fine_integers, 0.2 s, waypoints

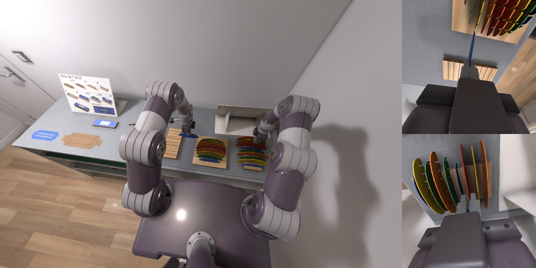R 501 -282 113, -1 0 -100, 100 0 -1, 10. L 477 160 145, 0 1 -100, -100 1 0, 1. Base. Camera 13 9 873, 54 8 -84, 15 -99 0
50117,-28228,11346,-22148,-22141,88,1000,47654,16046,14547,-22056,22197,126,108,0,0,0

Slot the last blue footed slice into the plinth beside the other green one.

50112,-28211,11347,-22147,-22138,87,1000,49544,10912,14453,-22120,22236,46,17,-2,-23,0
